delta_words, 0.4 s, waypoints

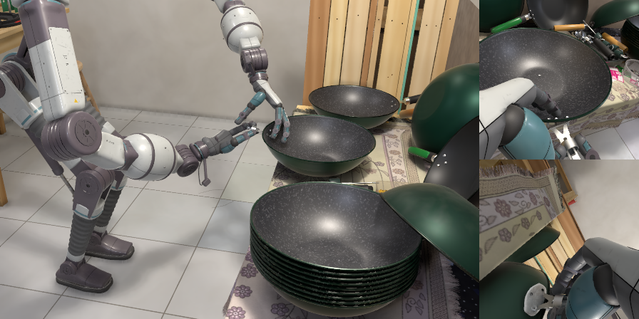R 54 711 1579, 87 -47 -14, 21 11 97, 20, tips 21 37 153, 30 77 154, 6 77 154. L 75 703 1591, -40 75 -52, -91 -25 33, 119, tips 20 14 152, 31 -117 156, 5 -151 151. Base. Camera 1347, 1 46 89, 100 -2 0

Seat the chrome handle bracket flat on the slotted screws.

R right 0 cw 2 tipright 1 close 14t502514496i500492497m500496499 L left 1 tipleft 1t500499500i497496498m500500499 B501500500
